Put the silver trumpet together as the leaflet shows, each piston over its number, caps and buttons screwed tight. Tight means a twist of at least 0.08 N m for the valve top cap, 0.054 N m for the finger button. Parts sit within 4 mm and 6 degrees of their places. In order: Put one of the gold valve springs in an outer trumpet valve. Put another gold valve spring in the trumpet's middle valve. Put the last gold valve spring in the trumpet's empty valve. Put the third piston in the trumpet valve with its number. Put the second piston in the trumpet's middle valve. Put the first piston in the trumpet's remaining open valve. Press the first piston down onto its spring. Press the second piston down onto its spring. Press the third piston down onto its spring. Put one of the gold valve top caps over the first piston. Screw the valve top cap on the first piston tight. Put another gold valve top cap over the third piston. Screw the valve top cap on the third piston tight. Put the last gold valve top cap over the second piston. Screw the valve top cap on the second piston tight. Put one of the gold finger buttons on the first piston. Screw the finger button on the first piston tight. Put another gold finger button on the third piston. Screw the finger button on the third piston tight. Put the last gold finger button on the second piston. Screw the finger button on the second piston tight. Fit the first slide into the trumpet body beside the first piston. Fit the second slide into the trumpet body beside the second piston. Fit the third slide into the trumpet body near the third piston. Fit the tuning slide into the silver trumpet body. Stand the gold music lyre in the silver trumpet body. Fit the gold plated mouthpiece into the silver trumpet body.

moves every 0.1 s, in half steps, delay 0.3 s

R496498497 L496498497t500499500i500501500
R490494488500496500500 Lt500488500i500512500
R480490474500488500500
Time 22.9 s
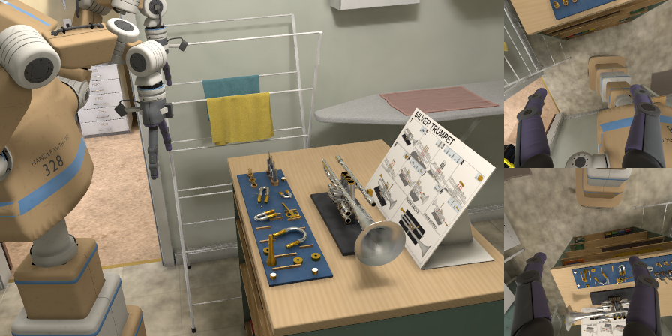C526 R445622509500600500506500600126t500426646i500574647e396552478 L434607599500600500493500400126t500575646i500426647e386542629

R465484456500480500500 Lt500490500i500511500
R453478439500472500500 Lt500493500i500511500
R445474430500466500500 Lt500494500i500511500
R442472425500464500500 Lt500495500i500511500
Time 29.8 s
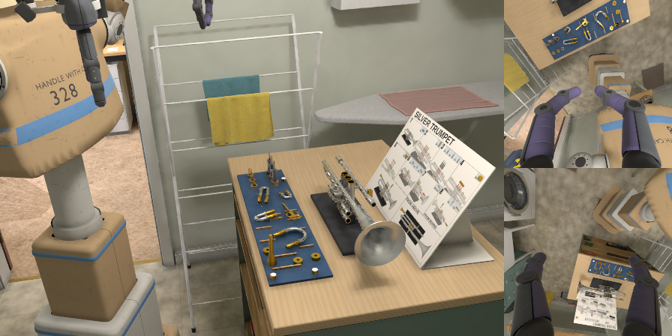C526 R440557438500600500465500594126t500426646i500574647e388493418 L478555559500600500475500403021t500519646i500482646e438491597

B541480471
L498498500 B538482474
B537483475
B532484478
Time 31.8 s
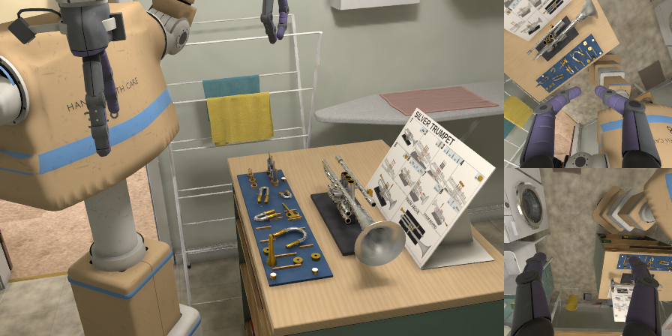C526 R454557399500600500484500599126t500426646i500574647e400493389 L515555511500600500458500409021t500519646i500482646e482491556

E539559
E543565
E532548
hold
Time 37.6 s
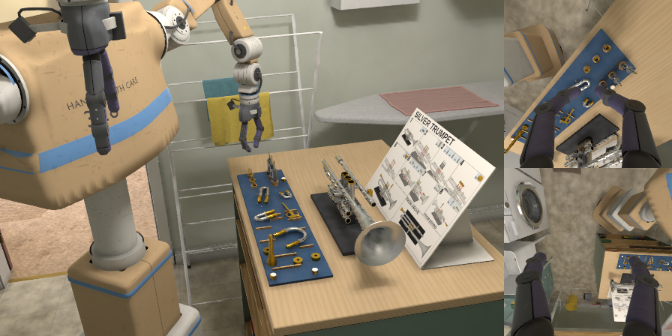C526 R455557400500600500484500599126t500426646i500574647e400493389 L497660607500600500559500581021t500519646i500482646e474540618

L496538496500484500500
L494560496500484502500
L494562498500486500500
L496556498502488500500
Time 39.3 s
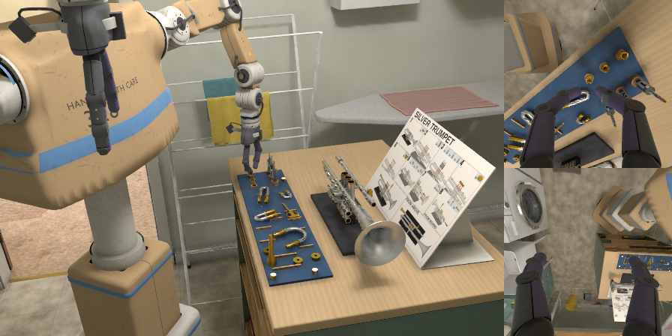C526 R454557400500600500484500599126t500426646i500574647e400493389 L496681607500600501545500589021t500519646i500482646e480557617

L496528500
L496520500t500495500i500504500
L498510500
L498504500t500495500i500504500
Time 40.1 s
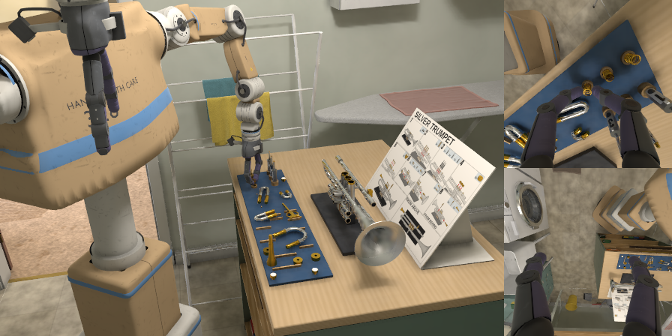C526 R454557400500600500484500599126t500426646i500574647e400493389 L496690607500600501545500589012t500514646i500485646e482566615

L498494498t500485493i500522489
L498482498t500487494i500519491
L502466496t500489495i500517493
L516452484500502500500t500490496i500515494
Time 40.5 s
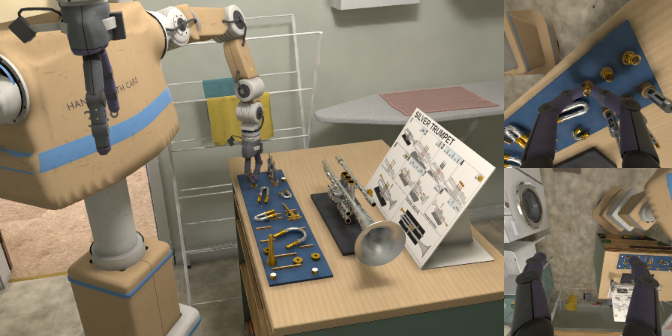C526 R455557400500600500484500599126t500426646i500574647e400493389 L496690607500600501545499589007t500512645i500488645e482566615

L535444469500504500500t500491496i500514494
L553442457500506500500i500514494
L567442447500506500500t500491497i500513495
L577444439500504500500t500492497
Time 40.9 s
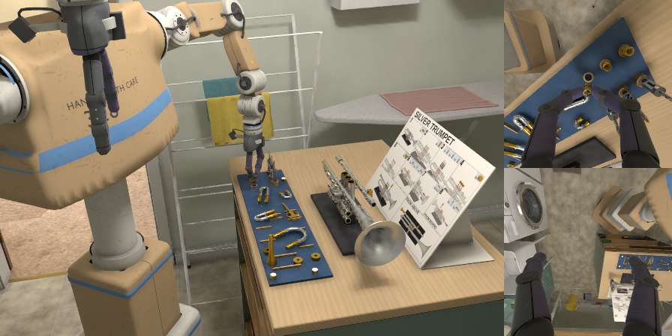C526 R454557400500600500484500599126t500426646i500574647e400493389 L501680603500600501546499589008t500512645i500488646e482559616

L577448437500504500500
L577450437500506500500
L579452437500506500500i500512495
L581454435500506502500
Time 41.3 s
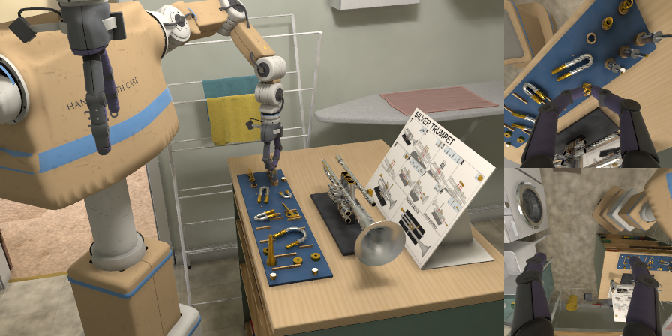C526 R455557400500600500484500599126t500426646i500574647e400493389 L516669592500600501549499587008t500512645i500487646e485561615

L581456435
L581458435502504500500e567528435
L579462435502506500500e571508427
L579464435502506500500e571492419
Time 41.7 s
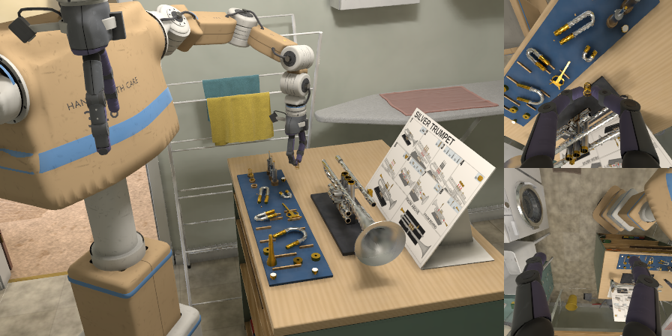C526 R455557400500600500484500599126t500426646i500574647e400493389 L537659576500600500553500585008t500512645i500487646e495570606

L577468435500506498500e571484413
L567478445500506498500e555480419
L553488457502506498500e545478425
L536500471
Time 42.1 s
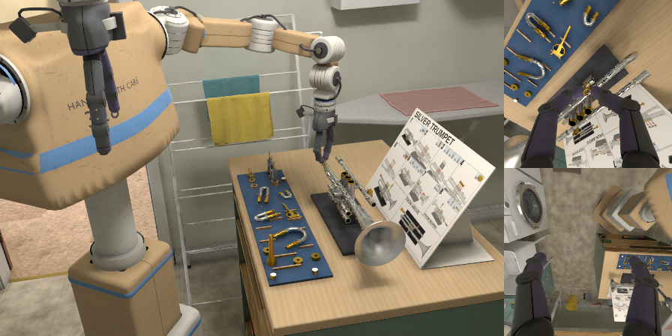C526 R455557400500600500484500599126t500426646i500574647e400493389 L552653564499600500556500583008t500512645i500487646e510569590

L516506488500502498500
L504506496500502498500
L498502498e506494490
hold
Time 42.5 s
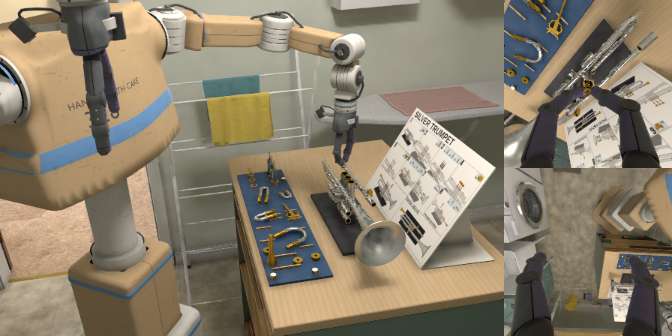C526 R455557400500600500484500599126t500426646i500574647e400493389 L561653557500600501559500581008t500512645i500487646e516567579

L498496498
hold
hold
hold
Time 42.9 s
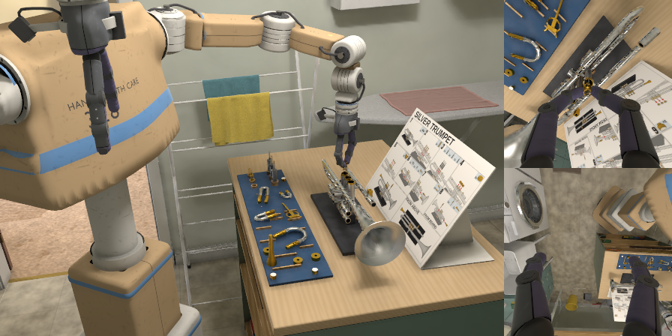C526 R454557400500600500484500599126t500426646i500574647e400493389 L562654557500600501559499581008t500512645i500487646e516566578

hold
hold
L494496500
hold
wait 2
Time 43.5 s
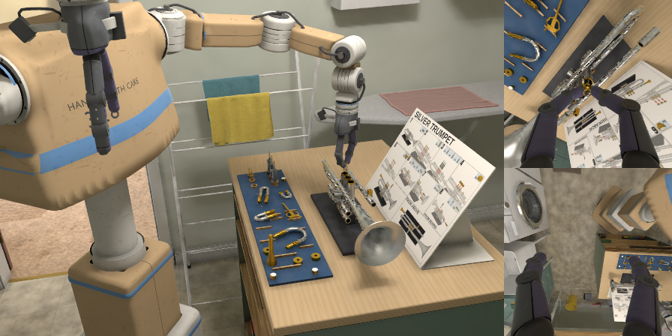C526 R455557400500600500484500599126t500426646i500574647e400493389 L561654557500600501559499581008t500512645i500487646e516566578

L496504500
L494510500498500502500e504500490
L494512500e506498488
L496512500500500500500t500494498i500509497e502502490
L496512498t500498499i500503499
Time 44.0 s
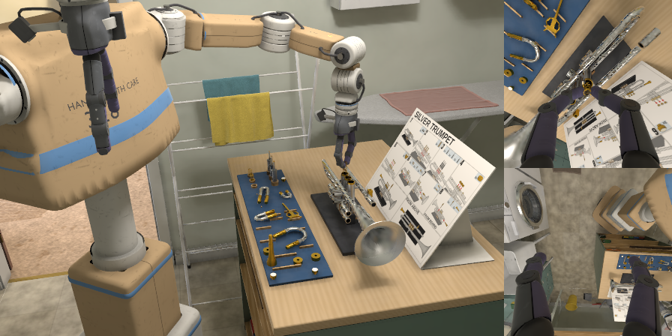C526 R455557400500600500484500599126t500426646i500574647e400493389 L561656558499600500559500581008t500512645i500487646e516566578

L496510498t500501500i500499500
Lt500503500i500497500
L496500500t500503500i500497500
hold
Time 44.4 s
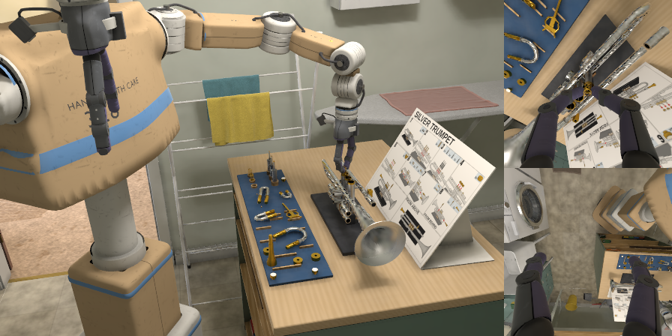C526 R455557400500600500484500599126t500426646i500574647e400493389 L561659557499600500559500581011t500513646i500486646e517567577

Lt500503500i500498500
Lt500503500
Li500498500
L496492500
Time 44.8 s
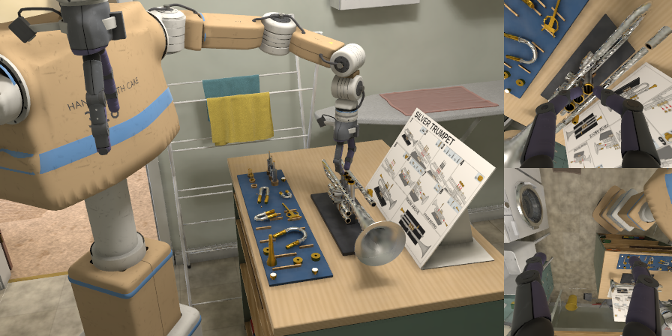C526 R455557400500600500484500599126t500426646i500574647e400493389 L561659558499600500559500581016t500516646i500483646e517567577

L492478502500498500500
L482468512500494500500e494478522
L457474535500492500500e475474556
L433486555500490500500
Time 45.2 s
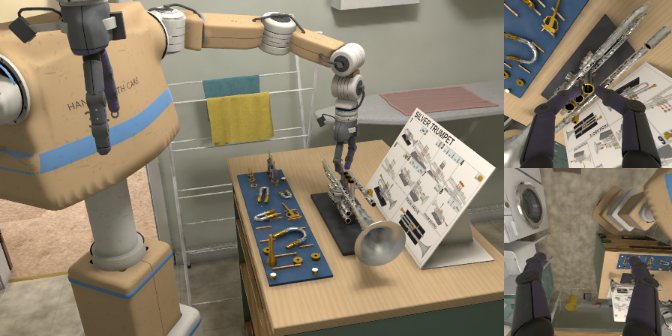C526 R455557400500600500484500599126t500426646i500574647e400493389 L561657558499600500559500581020t500519646i500482646e516566578

L417500567500488500500
L415510571500488500500
L415514571500488500500
L413518573500490502500
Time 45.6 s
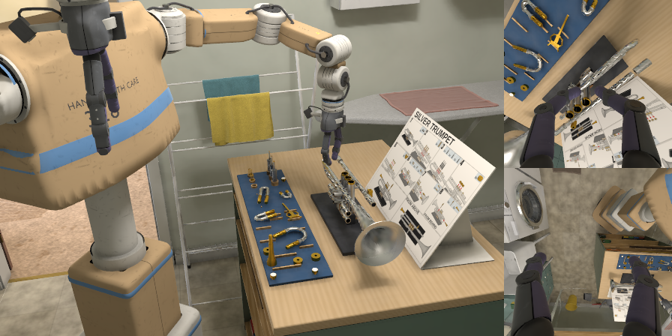C526 R454557400500600500483500599126t500426646i500574647e400493389 L549655569500600500552500585020t500519646i500482646e508563594

L415520571500490502500
L417522571500490500500
L415524571498490500500
L413526571498490500500
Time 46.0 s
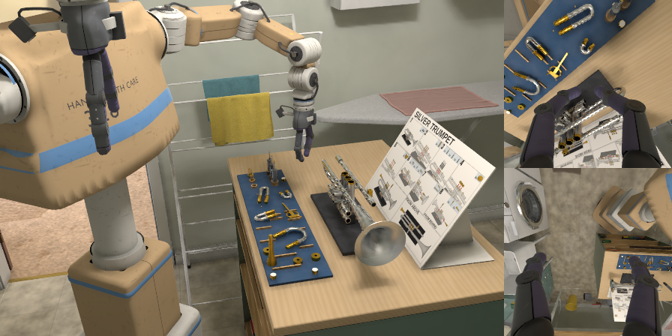C526 R454557400500600500484500599126t500426646i500574647e400493389 L531659584500600501545499589020t500519646i500482646e493561609

L417528571500490500500
L417530571500490500500
L419534569500490500500e456486521
L425534563500490500500e464492515
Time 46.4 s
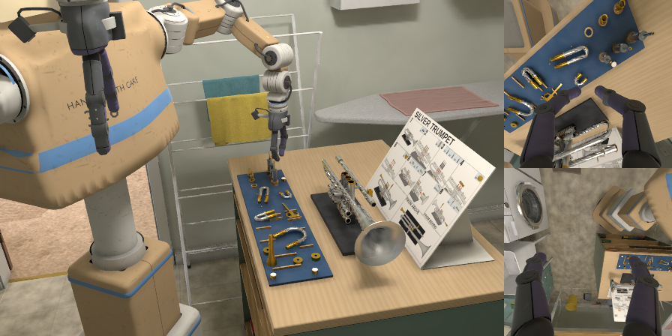C526 R454557400500600500484500599126t500426646i500574647e400493389 L511667602500600500537500593020t500519646i500482646e479557618

L439534551500490500500
L453532539500492500500
L470524523500494500500
L486516510500496500500
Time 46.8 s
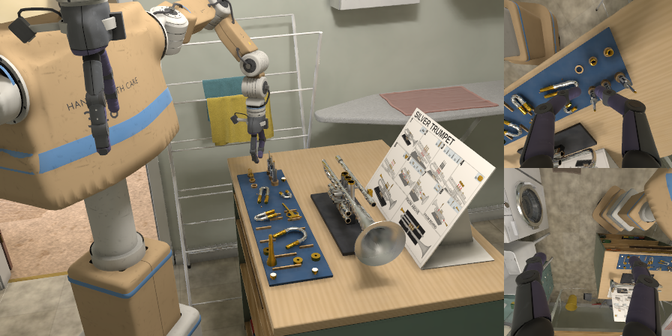C526 R454557400500600500484500599126t500426646i500574647e400493389 L498674614499600500531500595020t500519646i500482646e471555621

L494508502
L496502500
hold
L496498500
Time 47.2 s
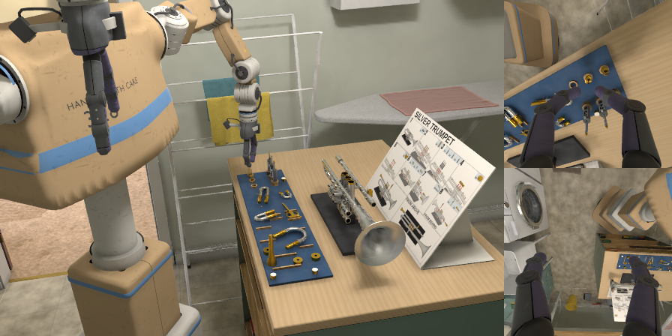C526 R455557400500600500484500599126t500426646i500574647e400493389 L494678617499600500528500596020t500519646i500482646e473557620

hold
hold
hold
hold
hold
